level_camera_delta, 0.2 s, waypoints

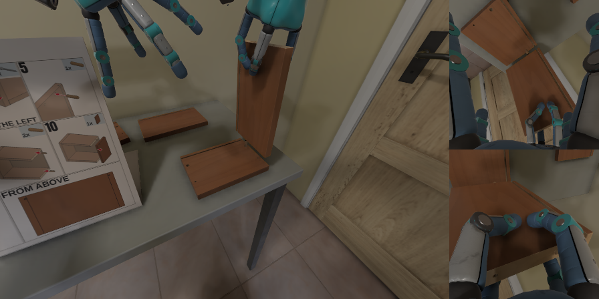R 58 66 331, -18 91 38, 33 -30 89, 20, tips 0 -13 122, 13 0 123, 0 20 122, -20 0 122. L -104 48 280, 31 91 28, -62 -3 78, 126, tips 0 78 120, 85 0 118, 0 -78 120, -84 0 118. Base. Head -3 39. Camera 286, 0 63 78, 100 0 0

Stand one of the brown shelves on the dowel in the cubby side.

R500499499500500500485t502520487i470507478m507462467r530507479 L479457499506495491500i500500500m500500500r501500500 B500500500 E500500
